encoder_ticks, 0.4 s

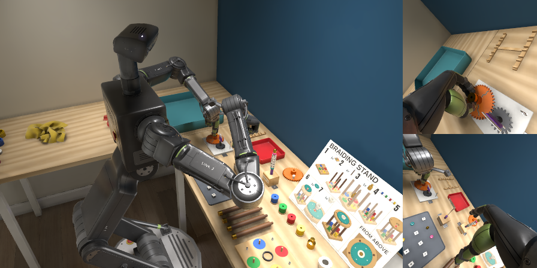R joints 66 59 -45 136 73 -88 42, 385 -178 280, 1 0 -100, 90 44 1, 96, tips 15 -12 123, 23 106 124, 6 106 125, -10 40 66, -21 39 60. L joints 87 30 -114 107 -123 96 -36, 456 182 66, 0 -1 -100, -50 -87 1, 16, tips 13 -29 124, 23 -61 125, 6 -60 124, -9 -41 58, -21 -40 53. Torso joints 424. Base. Camera -183 -1013 983, 35 75 -57, 90 -43 -1
2804,2724,1539,3596,2876,1042,2525,96,15,-12,123,23,106,124,6,106,125,-10,40,66,-21,39,60,3042,2390,754,3267,649,3136,1634,16,13,-29,124,23,-61,125,6,-60,124,-9,-41,58,-21,-40,53,424,0,0,2048

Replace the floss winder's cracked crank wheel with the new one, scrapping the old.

2810,2721,1541,3594,2881,1037,2526,96,15,-12,123,23,106,124,6,106,125,-10,40,66,-21,39,60,3047,2275,762,2976,1031,3222,2025,1,18,-46,119,22,-53,122,6,-56,122,-10,-41,57,-21,-41,51,420,0,0,2048
